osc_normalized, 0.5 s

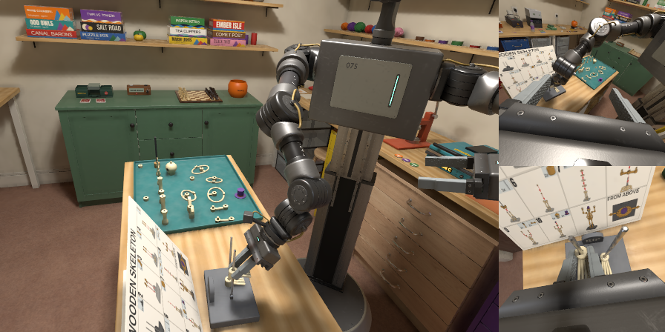R 662 -168 129, 45 -49 -74, -74 -68 0, 21. L 527 183 467, -13 -95 -28, -99 13 0, 110. Base. Camera 1179 77 726, -81 -36 -45, -44 89 8

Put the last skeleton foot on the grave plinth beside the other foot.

[-0.002, 0.000, -0.392, 0.000, 0.000, 0.000, 0.77, 0.000, 0.000, 0.000, 0.000, 0.000, 0.000, -1.00, 0.000, 0.000, 0.000]
